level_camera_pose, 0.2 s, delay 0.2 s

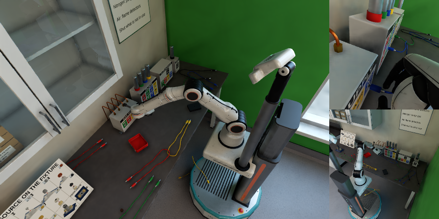R -268 1166 1027, -29 94 18, 51 0 86, 8, tips 24 45 154, 25 88 157, 9 62 100, -14 57 86, -31 57 78. Base. Camera 2049, -5 73 68, 100 7 0
R433792507471594518551500586008t500500500i500500500m500500500r500500500l500500500 B500500500

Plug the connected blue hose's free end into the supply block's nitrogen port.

R433792507471594518552500586001t500506500i500495500m499501506r500500507l501499506
